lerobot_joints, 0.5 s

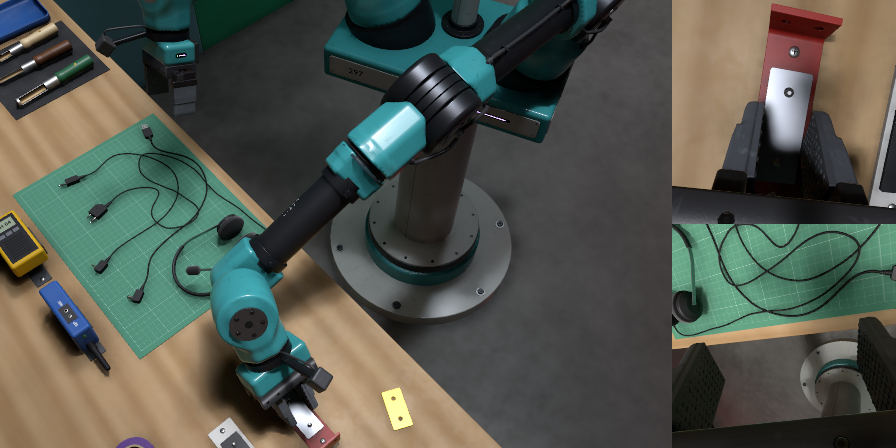R joints 19 14 139 -104 4 -70, 498 -360 153, 42 10 -90, -44 -84 -31, 94. L joints -19 81 46 -56 69 -69, 855 47 27, 22 47 -85, 91 -41 1, 29. Camera 1159 249 1039, -51 -23 -83, -41 91 0
{"right_j1.pos": 19.2, "right_j2.pos": 13.6, "right_j3.pos": 139.2, "right_j4.pos": -104.1, "right_j5.pos": 3.6, "right_j6.pos": -69.6, "right_grip.pos": 100, "left_j1.pos": -18.9, "left_j2.pos": 80.6, "left_j3.pos": 46.0, "left_j4.pos": -55.5, "left_j5.pos": 69.0, "left_j6.pos": -68.8, "left_grip.pos": 31}

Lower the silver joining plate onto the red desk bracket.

{"right_j1.pos": 19.2, "right_j2.pos": 13.6, "right_j3.pos": 139.2, "right_j4.pos": -104.1, "right_j5.pos": 3.6, "right_j6.pos": -69.6, "right_grip.pos": 100, "left_j1.pos": -18.8, "left_j2.pos": 80.8, "left_j3.pos": 46.0, "left_j4.pos": -55.6, "left_j5.pos": 68.8, "left_j6.pos": -68.6, "left_grip.pos": 0}
